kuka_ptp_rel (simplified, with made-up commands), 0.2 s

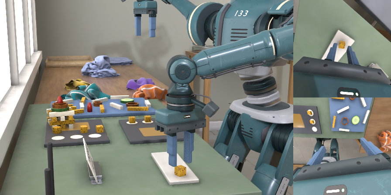R joints 0 115 29 128 -53 96 -134, 285 -304 304, 0 0 -100, 0 -100 0, 110. L joints 94 52 -109 79 -84 75 -60, 523 355 50, -1 0 -100, 100 8 -1, 32. Torso joints 416. Base. Camera 999 1126 382, -44 -87 -20, -89 45 0

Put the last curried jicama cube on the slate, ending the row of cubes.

R: PTP_REL {A1 -0.09, A2 0.07, A3 0.02, A4 -0.05, A5 0.01, A6 -0.06, A7 -0.03}
L: PTP_REL {A1 -1.39, A2 -0.52, A3 -0.18, A4 -0.85, A5 -0.28, A6 -1.32, A7 2.01}
